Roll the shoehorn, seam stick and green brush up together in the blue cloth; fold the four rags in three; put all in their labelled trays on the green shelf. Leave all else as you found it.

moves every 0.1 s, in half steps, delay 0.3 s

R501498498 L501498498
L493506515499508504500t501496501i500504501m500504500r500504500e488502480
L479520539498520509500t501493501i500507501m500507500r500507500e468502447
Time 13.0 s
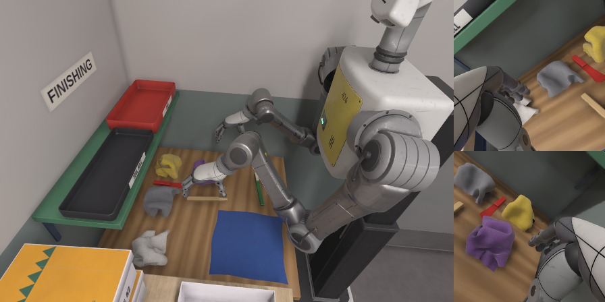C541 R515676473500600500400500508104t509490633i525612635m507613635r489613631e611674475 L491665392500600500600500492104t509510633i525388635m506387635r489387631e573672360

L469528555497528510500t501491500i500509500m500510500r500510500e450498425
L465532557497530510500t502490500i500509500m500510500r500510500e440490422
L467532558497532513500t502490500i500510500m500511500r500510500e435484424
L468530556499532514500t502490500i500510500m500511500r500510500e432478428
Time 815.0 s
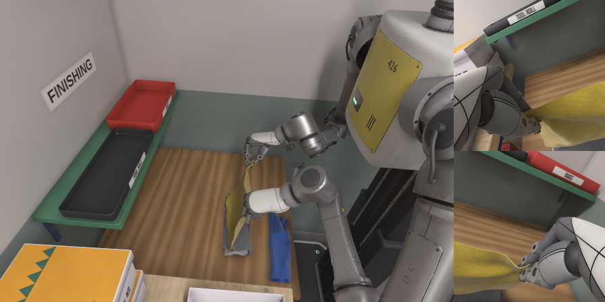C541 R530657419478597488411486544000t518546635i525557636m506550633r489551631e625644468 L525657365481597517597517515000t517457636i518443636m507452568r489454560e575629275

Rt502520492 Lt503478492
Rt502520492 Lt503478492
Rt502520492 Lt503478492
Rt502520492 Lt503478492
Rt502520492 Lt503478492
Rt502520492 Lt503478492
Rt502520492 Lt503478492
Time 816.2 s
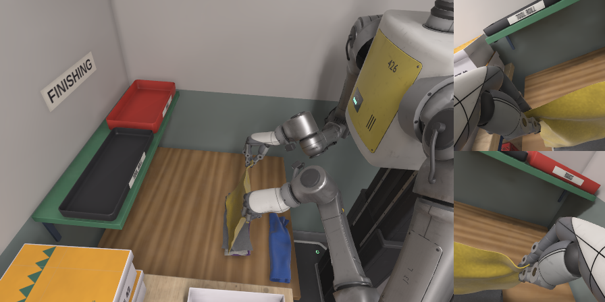C541 R530657419478597488411486544000t518546635i525557636m506550633r489551631e625644468 L525657365481597517597517515000t517457636i518443636m507452568r489454560e575629275

Rt502520492 Lt503478492
Rt502520492 Lt503478492
Rt502520492 Lt503478492
Rt502520492 Lt503478492
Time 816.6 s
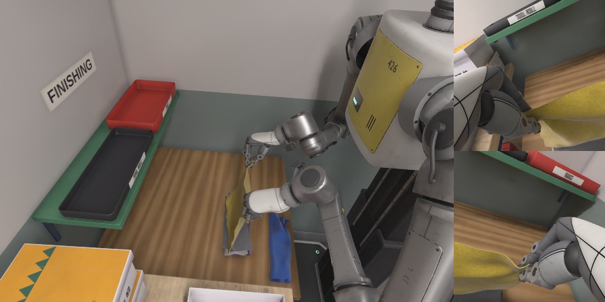C541 R530657419478597488411486544000t518546635i525557636m506550633r489551631e625644468 L525657365481597517597517515000t517457636i518443636m507452568r489454560e575629275

Rt502520492 Lt503478492
Rt502520492 Lt503478492
Rt502520492 Lt503478492
Rt502520492 Lt503478492
Rt502520492 Lt503478492
Rt502520492 Lt503478492
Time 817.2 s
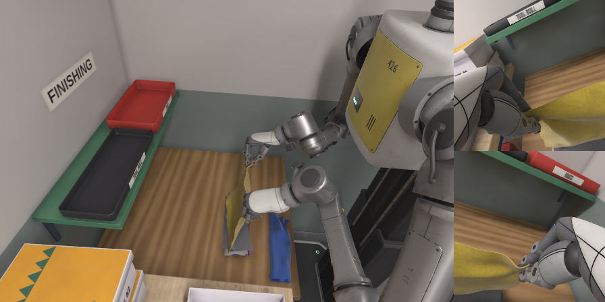C541 R530657419478597488411486544000t518546635i525557636m506550633r489551631e625644468 L525657365481597517597517515000t517457636i518443636m507452568r489454560e575629275

Rt502520492 Lt503478492
Rt502520492 Lt503478492
Rt502520492 Lt503478492
Rt502520492 Lt503478492
Rt502520492 Lt503478492
Rt502520492 Lt503478492
Rt502520492 Lt503478492
Rt502520492 Lt503478492
Rt502520492 Lt503478492
Rt502520492 Lt503478492
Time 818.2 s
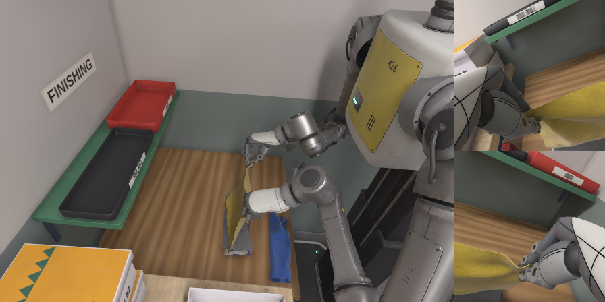C541 R530657419478597488411486544000t518546635i525557636m506550633r489551631e625644468 L525657365481597517597517515000t517457636i518443636m507452568r489454560e575629275

Rt502520492 Lt503478492
Rt502520492 Lt503478492
Rt502520492 Lt503478492
Rt502520492 Lt503478492
Rt502520492 Lt503478492
Rt502520492 Lt503478492
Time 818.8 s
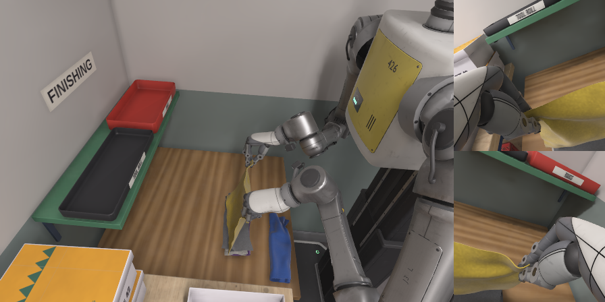C541 R530657419478597488411486544000t518546635i525557636m506550633r489551631e625644468 L525657365481597517597517515000t517457636i518443636m507452568r489454560e575629275

R503500500t502520492 Lt503478492
R508500499498504499500t502520492 L507502501t503478492
R516500500498508499500t502520492 L513508500t503478492
R518500499498510499500t502520492 L516512500t503478492
R518500499498508499500t502520492 L516512500t503478492
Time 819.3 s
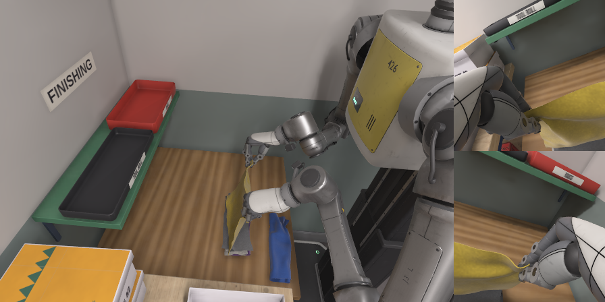C541 R530657419478597488411486544000t518546635i525557636m506550633r489551631e625644468 L525657365481597517597517515000t517457636i518443636m507452568r489454560e575629275

R517504498t502520492 L517514498t503478492
R517510498500502500500t502520492 L518516499t503478492
R516516500t502520492 L520520500t503478492
R517520501t502520492 L520520500t503478492
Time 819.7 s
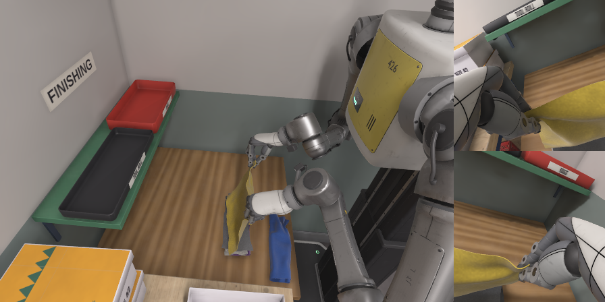C541 R533657419479597488414487549000t518546635i525557636m506550633r489551631e628644464 L528660365481597517597517515000t517457636i518443636m507452568r489454560e577629275

R516524500t502520492 L521522499t503478492
R514524501t502520492 L518524499t503478492e511496493
R512526501500500497500t502520492 L513526500500502497500t503478492e504496495
R510528500499500494500t502520492 L510528500499502494500t503478492e502498497
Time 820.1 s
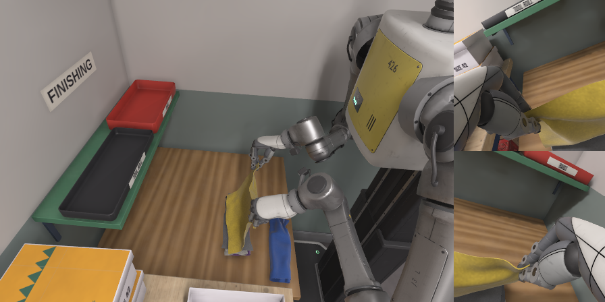C541 R536661418479597489414487550000t518546635i525557636m506550633r489551631e632644465 L531664365480597517597517515000t517457636i518443636m507452568r489454560e581630274

R507532501498498493500t502520492 L510530500501502493500t503478492e504500498
R507534501499498494500t502520492 L508532499499500494500t503478492e504500498
R507538501499500494500t502520492 L506534499499500494500t503478492
R507534501499500494500t502520492e499498507 L504530501499502494500t503478492
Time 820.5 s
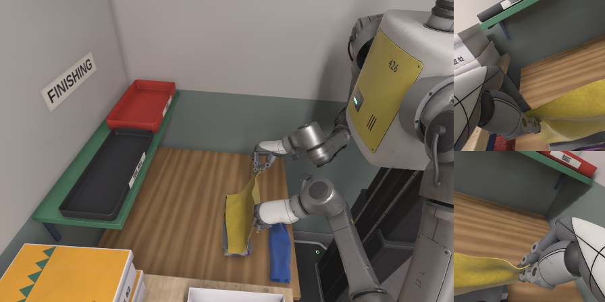C541 R538666418480597488414488550000t518546635i525557636m506550633r489551631e635642466 L534669364482597517598516514000t517457636i518443636m507452568r489454560e583630273

R506518499t502520492 L504516501t503478492
Rt502520492 Lt503478492
Rt502520492 Lt503478492
Rt502520492 Lt503478492
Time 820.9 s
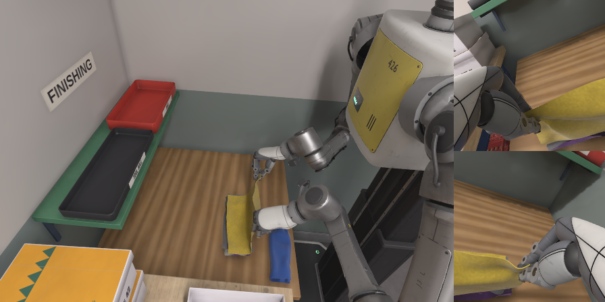C541 R539674418485598488413493549000t518546635i525557636m506550633r489551631e635642467 L535677364487598516598511513000t517457636i518443636m507452568r489454560e584630273

Rt502520492 Lt503478492
R502500501t502520492 Lt503478492
Rt502520492 Lt503478492
Rt502520492 Lt503478492
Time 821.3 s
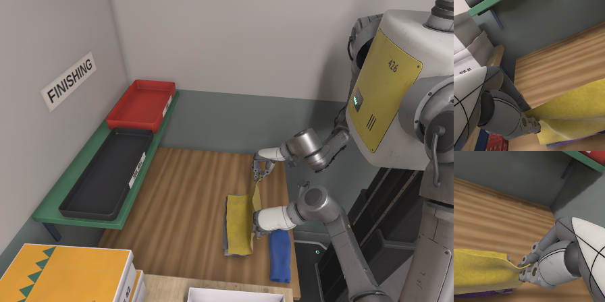C541 R539675418485598487413493549000t518546635i525557636m506550633r489551631e635642468 L535677364487598516599511513000t517457636i518443636m507452568r489454560e584630273

Rt502520492 Lt503478492
Rt502520492 Lt503478492
Rt502520492 Lt503478492
Rt502520492 Lt503478492
Rt502520492 Lt503478492
Rt502520492 Lt503478492
Rt502520492 Lt503478492
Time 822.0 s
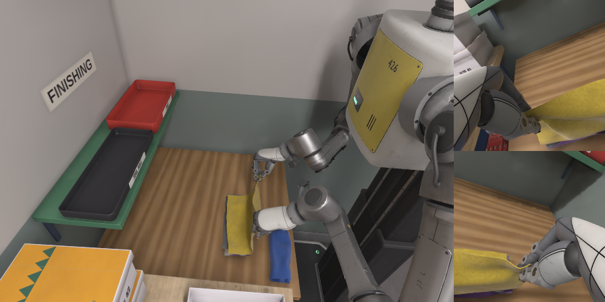C541 R539675418485598487413493549000t518546635i525557636m506550633r489551631e635642468 L535677364487598516599511513000t517457636i518443636m507452568r489454560e584630273

Rt502520492 Lt503478492
Rt502520492 Lt503478492
Rt502520492 Lt503478492
Rt502520492 Lt503478492
Rt502520492 Lt503478492
Rt502520492 Lt503478492
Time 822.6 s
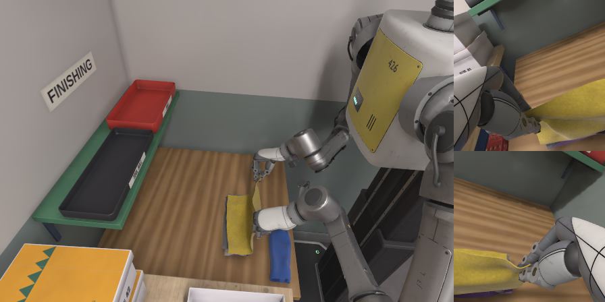C541 R539675418485598487413493549000t518546635i525557636m506550633r489551631e635642468 L535677364487598516599511513000t517457636i518443636m507452568r489454560e584630273

Rt502520492 Lt503478492
Rt502520492 Lt503478492
Rt502520492 Lt503478492
Rt502520492 Lt503478492
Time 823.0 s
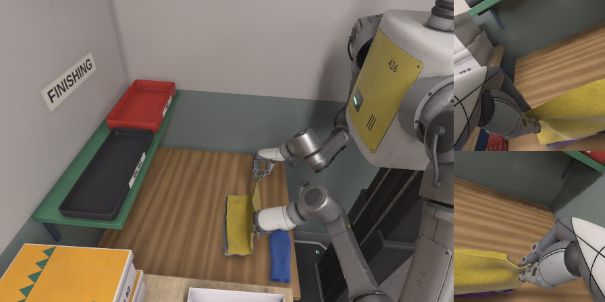C541 R539675418485598487413493549000t518546635i525557636m506550633r489551631e635642468 L535677364487598516599511513000t517457636i518443636m507452568r489454560e584630273

Rt502520492 Lt503478492
Rt502520492 Lt503478492
Rt502520492 Lt503478492
Rt502520492 Lt503478492
Rt502520492 Lt503478492
Rt502520492 Lt503478492
Rt502520492 Lt503478492
Rt502520492 Lt503478492
Rt502520492 Lt503478492
Rt502520492 Lt503478492
Rt502520492 Lt503478492
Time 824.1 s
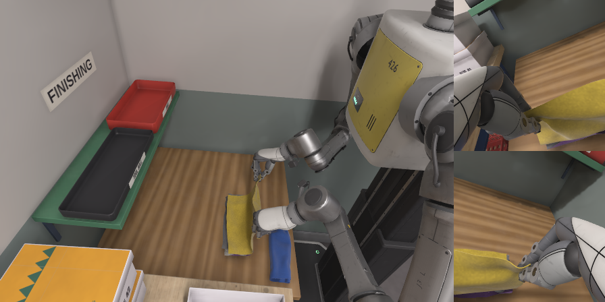C541 R539675418485598487413493549000t518546635i525557636m506550633r489551631e635642468 L535677364487598516599511513000t517457636i518443636m507452568r489454560e584630273

Rt502520492 Lt503478492
Rt502520492 Lt503478492
Rt502520492 Lt503478492
Rt502520492 Lt503478492
Rt502520492 Lt503478492
Rt502520492 Lt503478492
Rt502520492 Lt503478492
Rt502520492 Lt503478492
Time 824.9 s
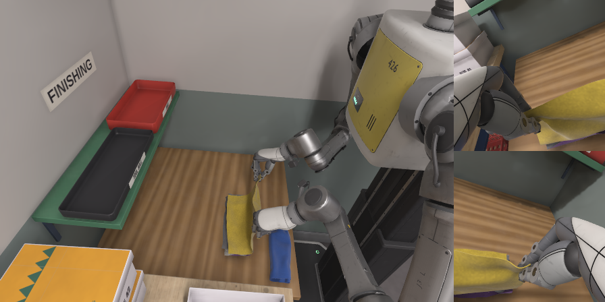C541 R539675418485598487413493549000t518546635i525557636m506550633r489551631e635642468 L535677364487598516599511513000t517457636i518443636m507452568r489454560e584630273

Rt502520492 Lt503478492
Rt502520492 Lt503478492
Rt502520492 Lt503478492
R499498502501500498500t502520492 L500500500501500498500t503478492
R490500503499498494500t502520492 L494500501499500494500t503478492
R483504502499496492500t502520492 L486500502499500492500t503478492
R478504503499496492500t502520492 L482500504499502492500t503478492
R476504501499496492500t502520492 L480502502499502492500t503478492
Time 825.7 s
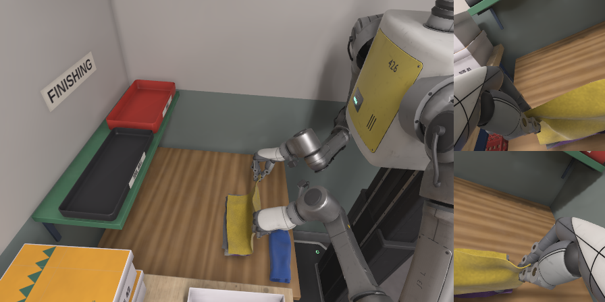C541 R539675418486598488413494549000t518546635i525557636m506550633r489551631e635642468 L535677364488598517599510513000t517457636i518443636m507452568r489454560e584629273

R476506501499496492500t502520492 L480504502499502492500t503478492
R475506503499496492500t502520492 L480504502499500492500t503478492
R473506505501496493500t502520492 L478504503499500492500t503478492e470494502
R471508505501498493500t502519492 L473506502501500493500t503478492
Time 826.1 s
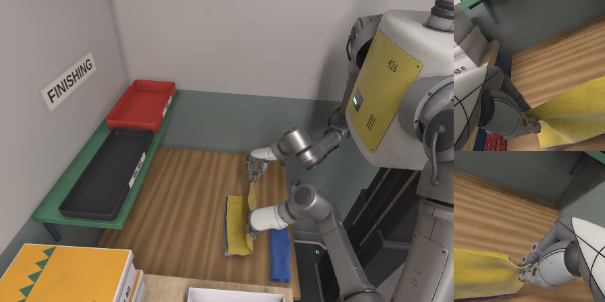C541 R534676418493599486411500546000t518547635i525557636m506550633r489551631e629644467 L531678364495599516599503512000t517457636i518443636m507452568r489454560e580629274

R468510502499498494500t502519492e459506501 L469508504499502494500t503478492
R465510503499500494500t502519492e459504501 L469510504499502494500t503478492
R466510504499500494500t502520493e460504499 L469510504499502494500t503478492
R469510504499500494500t502520493 L470510502499500494500t503478492
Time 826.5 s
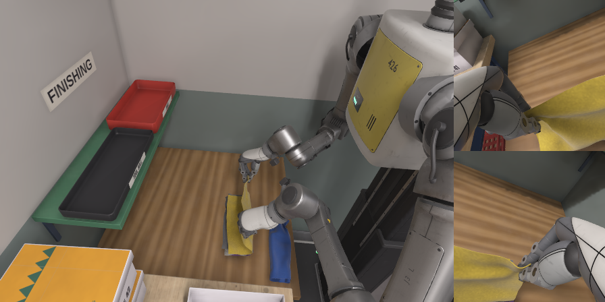C541 R528678419499599486410505544000t518547635i525557636m506550633r489551631e622645466 L526680365501599516599497512000t517457636i518443636m507452568r489454560e574628274

R472512503t502520493 L473510502t503478492
R475512503t502519492 L475508503t503478492
R475512503t502519492 L476510501t503478492
R475510503t502519492 L476510501t503478492
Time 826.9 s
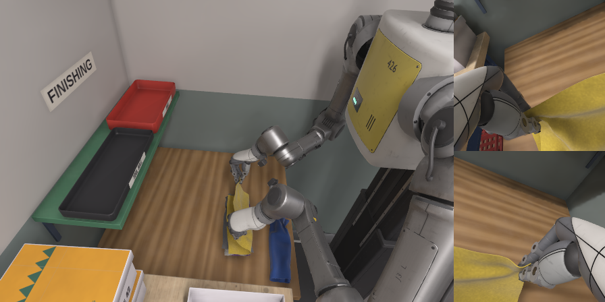C541 R521681419503599486411509544000t518547635i526557637m506550633r489551631e613646466 L519682366505599515599493511000t517457636i518443636m507452568r489454560e569627276

R476512504t502519492 L478512503t503478492
R478512503t502519492 L478512503t503478492e483496505
R480512502t502519492 L480512502t503478492
R480512502t502519492 L480510502t503478492
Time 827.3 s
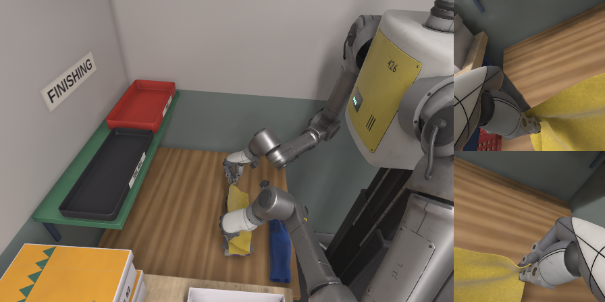C541 R515684420503599486411509544000t518547635i525557637m506550633r489551631e609646465 L514685366505599515599493511000t517457636i518443636m507452568r489454560e567627277

R480514502t502519492 L482510504t503478492
R483514502t502519493 L483512502t503478492
R485514503t502519493 L483514502t503478492
R488510503t502519493 L486510502t503478492
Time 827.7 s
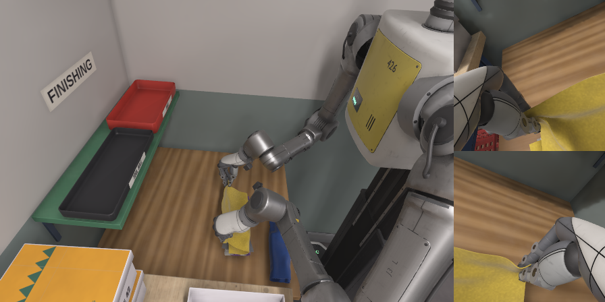C541 R511686420503599486411509544000t518547635i525557637m506550633r489551631e605646465 L510687366505599515599493511000t517457636i518443636m507452568r489454560e564627279

R493504502t502519492 L494504501t503478492
Rt502519492 L500500500t503478492
Rt502519492 Lt503478492
Rt502519493 Lt503478492
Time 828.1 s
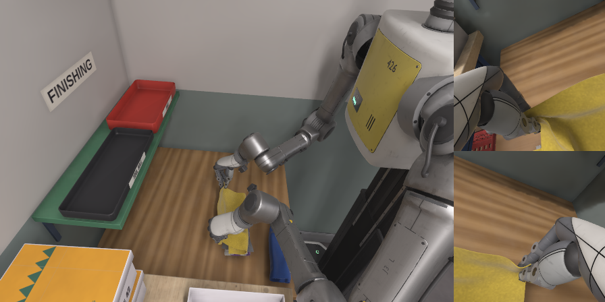C541 R507690420503599486411509544000t518547635i525557637m506550633r489551631e603646464 L506690367505599515599493511000t517457636i518443636m507452568r489454560e562627280

Rt502519493 Lt503478492
Rt502519493 Lt503478492
Rt502519492 Lt503478492
Rt502519492 Lt503478492
Rt502519492 Lt503478492
Rt502519492 Lt503478492
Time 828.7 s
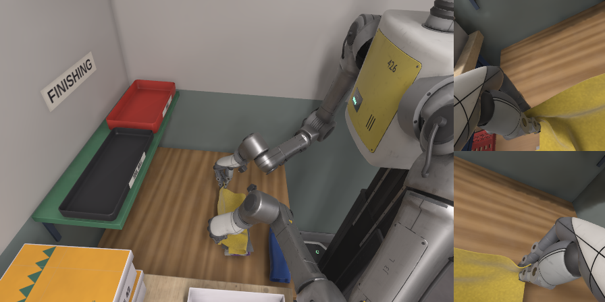C541 R507690421503599486411509544000t518547635i525557637m506550633r489551631e602646464 L506690366505599515599493511000t517457636i518443636m507452568r489454560e562627280

Rt502519493 Lt503478492
Rt502519493 Lt503478492
Rt502519493 Lt503478492
Rt502519492 Lt503478492
Rt502519492 Lt503478492
Rt502519492 Lt503478492
Rt502519493 Lt503478492
Rt502519493 Lt503478492
Rt502519493 Lt503478492
Rt502519492 Lt503478492
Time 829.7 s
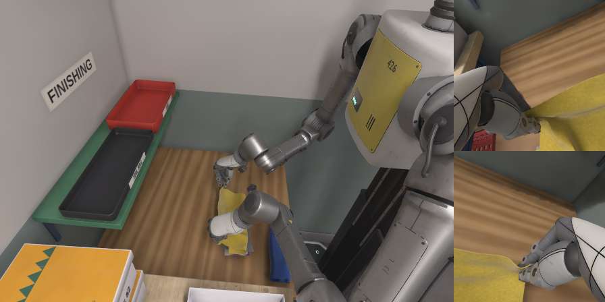C541 R507690421503599486411509544000t518547635i525557637m506550633r489551631e602646464 L506690366505599515599493511000t517457636i518443636m507452568r489454560e562627280

Rt502519492 Lt503478492
Rt502519492 Lt503478492
Rt502519492 Lt503478492
Rt502519493 Lt503478492
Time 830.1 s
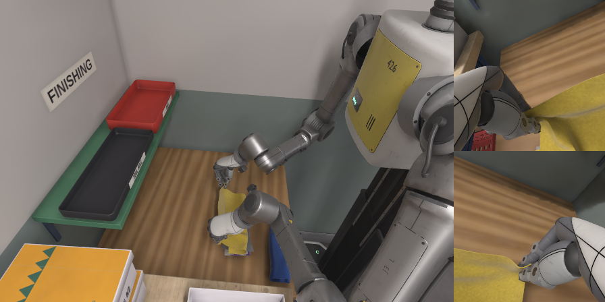C541 R507690421503599486411509544000t518547635i525557637m506550633r489551631e602646464 L506690366505599515599493511000t517457636i518443636m507452568r489454560e562627280

Rt502519493 Lt503478492
Rt502519493 Lt503478492
Rt502519492 Lt503478492
Rt502519492 Lt503478492
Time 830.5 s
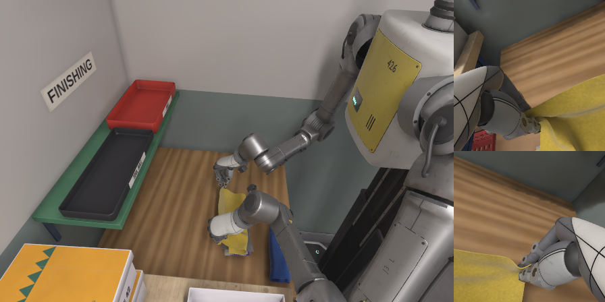C541 R507690421503599486411509544000t518547635i525557637m506550633r489551631e602646464 L506690366505599515599493511000t517457636i518443636m507452568r489454560e562627280

Rt502519492 Lt503478492
Rt502519493 Lt503478492
Rt502519493 Lt503478492
Rt502519493 Lt503478492
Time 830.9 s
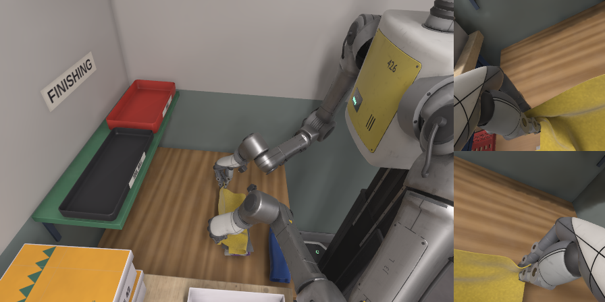C541 R507690421503599486411509544000t518547635i525557637m506550633r489551631e602646464 L506690366505599515599493511000t517457636i518443636m507452568r489454560e562627280

Rt502519492 Lt503478492
Rt502519492 Lt503478492
Rt502519492 Lt503478492
Rt502519492 Lt503478492
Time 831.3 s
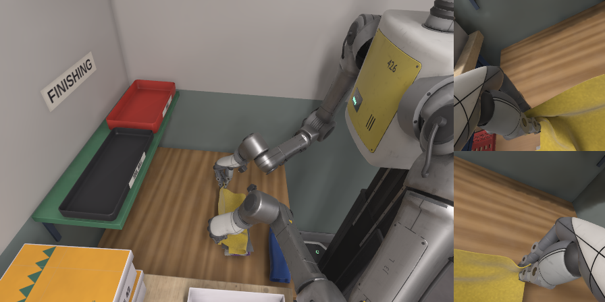C541 R507690421503599486411509544000t518547635i525557637m506550633r489551631e602646464 L506690366505599515599493511000t517457636i518443636m507452568r489454560e562627280

Rt502519493 Lt503478492
Rt502519493 Lt503478492
Rt502519493 Lt503477492
Rt502519492 Lt503478492
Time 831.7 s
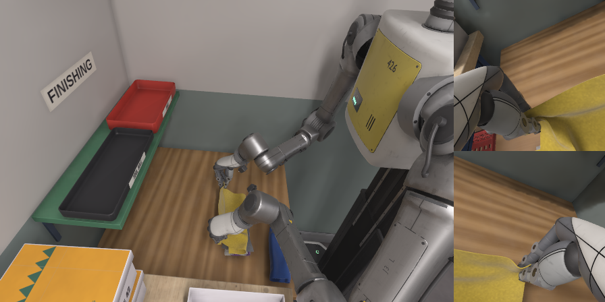C541 R507690421503599486411509544000t518547635i525557637m506550633r489551631e602646464 L506690366505599515599493511000t517457636i518443636m507452568r489454560e562627280

Rt502519492 Lt503478492
Rt502519492 Lt503478492
Rt502519492 Lt503478492
Rt502519493 Lt503478492
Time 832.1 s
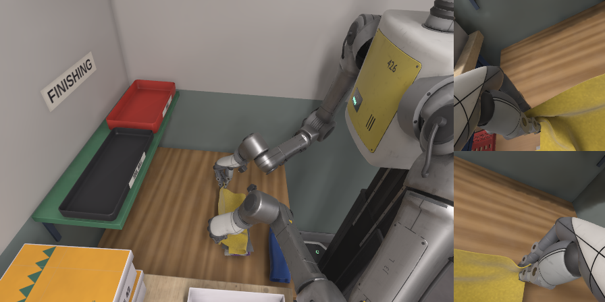C541 R507690421503599486411509544000t518547635i525557637m506550633r489551631e602646464 L506690366505599515599493511000t517457636i518443636m507452568r489454560e562627280

Rt502519493 Lt503478492
Rt502519493 Lt503478492
Rt502519492 Lt503478492
Rt502519492 Lt503478492
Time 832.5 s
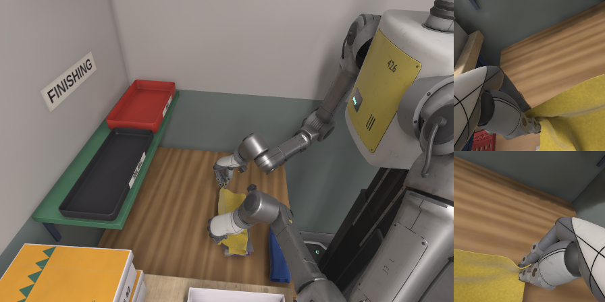C541 R507690421503599486411509544000t518547635i525557637m506550633r489551631e602646464 L506690366505599515599493511000t517457636i518443636m507452568r489454560e562627280

Rt502519492 Lt503478492
Rt502519493 Lt503478492
Rt502519493 Lt503478492
Rt502519493 Lt503478492
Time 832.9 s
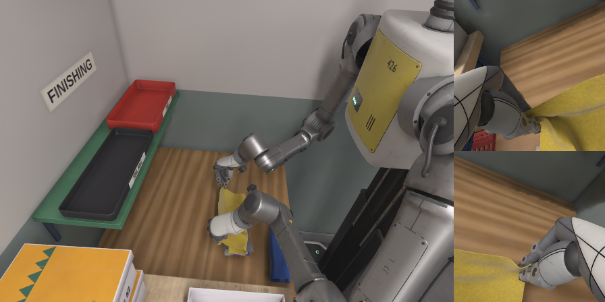C541 R507690421503599486411509544000t518547635i525557637m506550633r489551631e602646464 L506690366505599515599493511000t517457636i518443636m507452568r489454560e562627280

Rt502519492 Lt503478492
Rt502519492 Lt503478492
Rt502519492 Lt503478492
Rt502519492 Lt503478492
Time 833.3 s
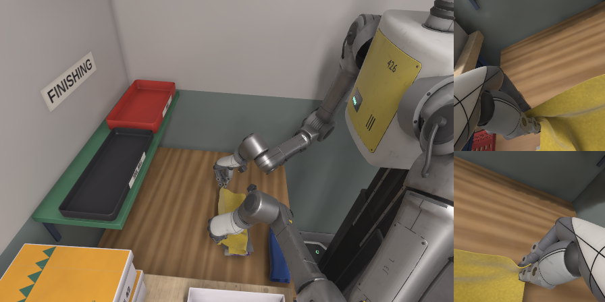C541 R507690421503599486411509544000t518547635i525557637m506550633r489551631e602646464 L506690366505599515599493511000t517457636i518443636m507452568r489454560e562627280

Rt502519493 Lt503478492
Rt502519493 Lt503478492
Rt502519493 Lt503478492
Rt502519492 Lt503478492
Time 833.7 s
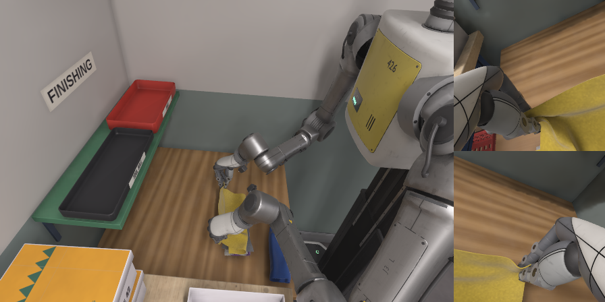C541 R507690421503599486411509544000t518547635i525557637m506550633r489551631e602646464 L506690366505599515599493511000t517457636i518443636m507452568r489454560e562627280

Rt502519492 Lt503478492
Rt502519492 Lt503478492
Rt502519493 Lt503478492
Rt502519493 Lt503478492
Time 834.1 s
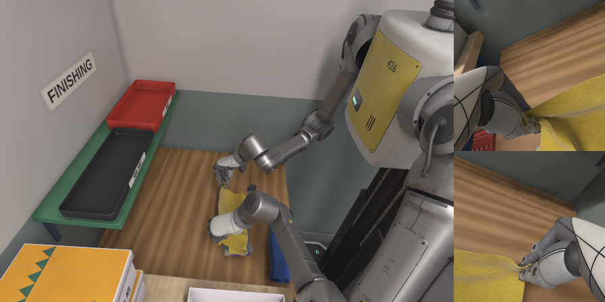C541 R507690421503599486411509544000t518547635i525557637m506550633r489551631e602646464 L506690366505599515599493511000t517457636i518443636m507452568r489454560e562627280

Rt502519493 Lt503478492
Rt502519492 Lt503478492
Rt502519492 Lt503478492
Rt502519492 Lt503478492
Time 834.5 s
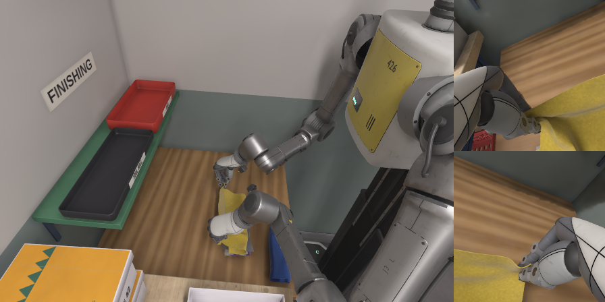C541 R507690421503599486411509544000t518547635i525557637m506550633r489551631e602646464 L506690366505599515599493511000t517457636i518443636m507452568r489454560e562627280

Rt502519492 Lt503478492
Rt502519493 Lt503478492
Rt502519493 Lt503478492
Rt502519493 Lt503478492
Rt502519492 Lt503478492
Rt502519492 Lt503478492
Rt502519492 Lt503478492
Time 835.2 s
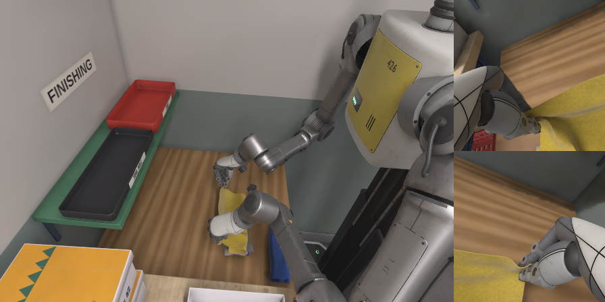C541 R507690421503599486411509544000t518547635i525557637m506550633r489551631e602646464 L506690366505599515599493511000t517457636i518443636m507452568r489454560e562627280

Rt502519492 Lt503477492
Rt502519493 Lt503478492
Rt502519493 Lt503478492
Rt502519493 Lt503478492
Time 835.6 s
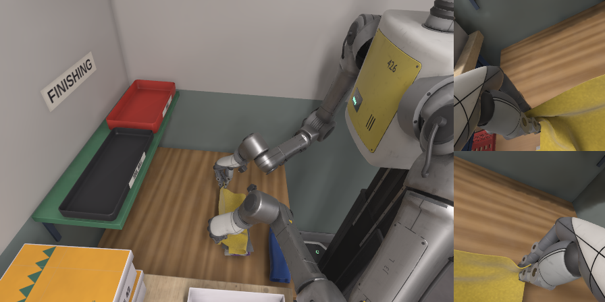C541 R507690421503599486411509544000t518547635i525557637m506550633r489551631e602646464 L506690366505599515599493511000t517457636i518443636m507452568r489454560e562627280

Rt502519492 Lt503478492
Rt502519492 Lt503478492
Rt502519492 Lt503478492
Rt502519493 Lt503478492
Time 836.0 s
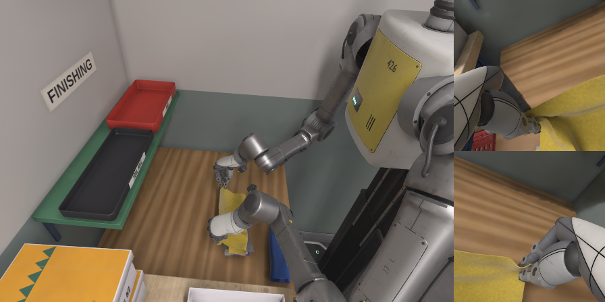C541 R507690421503599486411509544000t518547635i525557637m506550633r489551631e602646464 L506690366505599515599493511000t517457636i518443636m507452568r489454560e562627280

Rt502519493 Lt503478492
Rt502519493 Lt503478492
Rt502519492 Lt503478492
Rt502519492 Lt503478492
Rt502519492 Lt503478492
Rt502519492 Lt503478492
Rt502519493 Lt503478492
Rt502519493 Lt503478492
Rt502519493 Lt503478492
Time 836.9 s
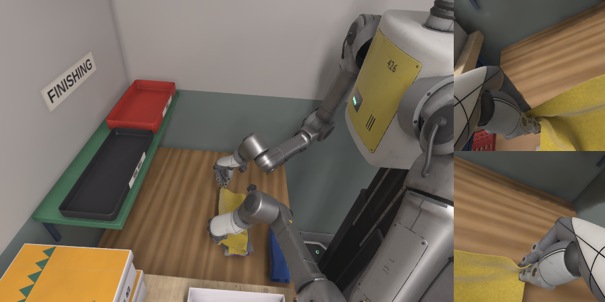C541 R507690421503599486411509544000t518547635i525557637m506550633r489551631e602646464 L506690366505599515599493511000t517457636i518443636m507452568r489454560e562627280

Rt502519492 Lt503478492
Rt502519492 Lt503478492
Rt502519492 Lt503478492
Rt502519493 Lt503478492
Rt502519493 Lt503477492
Rt502519493 Lt503478492
Rt502519492 Lt503478492
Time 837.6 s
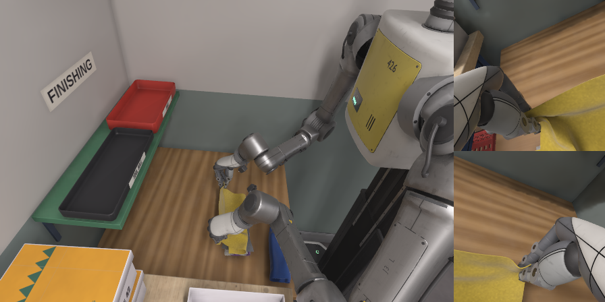C541 R507690421503599486411509544000t518547635i525557637m506550633r489551631e602646464 L506690366505599515599493511000t517457636i518443636m507452568r489454560e562627280

Rt502519492 Lt503478492
Rt502519492 Lt503478492
Rt502519492 Lt503477492
Rt502519493 Lt503477492
